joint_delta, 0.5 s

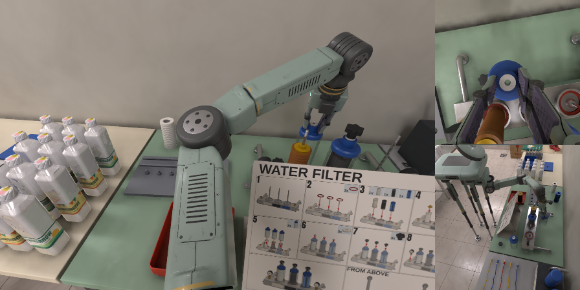R joints -9 103 74 77 97 96 -50, 796 -318 203, 33 -10 -94, -31 -95 0, 33. Torso joints 602. Base. Camera 243 -1 545, 79 -1 -61, -1 -100 0

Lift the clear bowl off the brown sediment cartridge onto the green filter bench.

R489476517529513478485491 B500500500
